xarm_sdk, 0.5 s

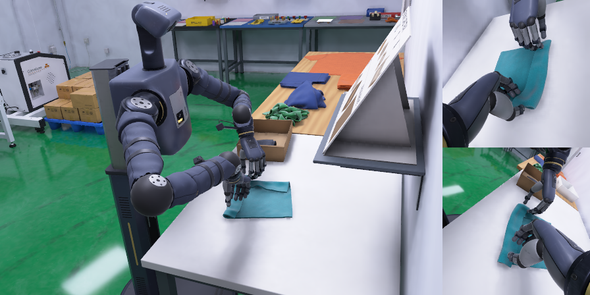R 305 -121 855, -14 1 -99, 14 99 -1, 26, tips 15 26 125, 21 67 125, 4 67 125, -13 68 122, -28 70 110. L 329 63 850, -17 1 -98, -66 74 13, 26, tips 15 -26 124, 21 -67 125, 4 -68 126, -13 -67 122, -28 -70 109. Base. Camera 573 -1215 1575, -23 88 -42, 97 22 -8
right.set_servo_cartesian([304.8, -121.2, 855.1, -179.7, -7.9, 172.1])
right.set_gripper_position(227)
right.move_thumb(15.2, 26.4, 124.5)
right.move_index(21.1, 67.0, 125.1)
right.move_middle(3.8, 67.1, 125.5)
right.move_ring(-12.6, 67.5, 121.7)
right.move_little(-27.6, 69.7, 109.7)
left.set_servo_cartesian([329.0, 62.8, 850.4, 172.7, -6.9, -137.5])
left.set_gripper_position(234)
left.move_thumb(15.0, -26.0, 124.3)
left.move_index(21.0, -67.3, 125.4)
left.move_middle(4.0, -67.6, 125.8)
left.move_ring(-12.8, -67.4, 121.6)
left.move_little(-27.8, -70.1, 109.4)
base.move(0.0, 0.0, 0.0)

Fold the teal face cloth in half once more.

right.set_servo_cartesian([321.9, -122.6, 866.9, -179.5, -6.6, 164.6])
right.set_gripper_position(366)
right.move_thumb(15.2, 18.4, 124.5)
right.move_index(21.1, 75.0, 125.1)
right.move_middle(3.8, 75.1, 125.5)
right.move_ring(-12.6, 75.5, 121.7)
right.move_little(-27.6, 77.7, 109.7)
left.set_servo_cartesian([345.4, 63.7, 863.0, 172.9, -5.6, -140.1])
left.set_gripper_position(562)
left.move_thumb(14.9, -7.5, 124.4)
left.move_index(21.0, -85.9, 125.5)
left.move_middle(3.9, -86.5, 125.9)
left.move_ring(-12.9, -86.5, 121.7)
left.move_little(-26.9, -87.1, 109.5)
base.move(0.1, 0.0, 0.0)
